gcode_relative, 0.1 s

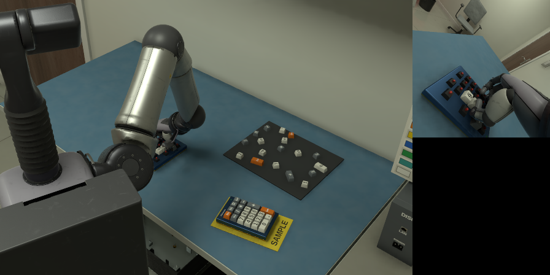R 401 -378 829, 13 4 -99, 93 33 14, 6, tips 14 26 88, 14 55 92, 6 37 62, -9 34 55. Base. Camera -682 65 1787, 68 -38 -62, -48 -88 1

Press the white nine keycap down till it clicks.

G91 G1 X-6.3 Y-7.3 Z5.6 A0.3 B0.6 C-1.5 S12.9
M100 (thumb) 0.2 -1.6 1.2
